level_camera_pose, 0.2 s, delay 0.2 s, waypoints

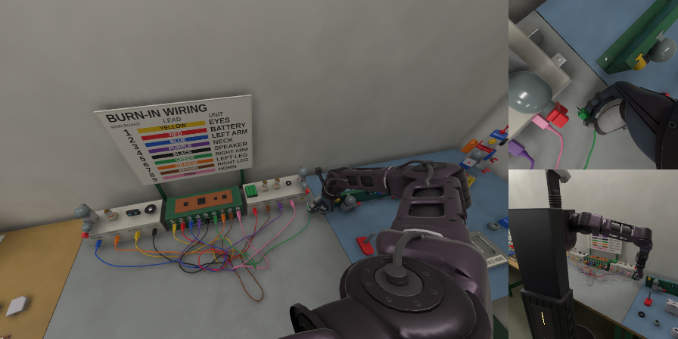R 226 659 406, -66 72 -19, 70 69 20, 4, tips 12 30 104, 22 47 106, 8 46 105, -8 36 47, -18 35 42. Base. Head -28 46. Camera 713, 0 72 69, 100 0 0
R557665352434572481570569520004t500500500i500500500m500500500r500500500l500500500 B500500500 E500500

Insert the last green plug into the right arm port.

R559666348446584488580555523000t505523491i495488495m497488494 E497500
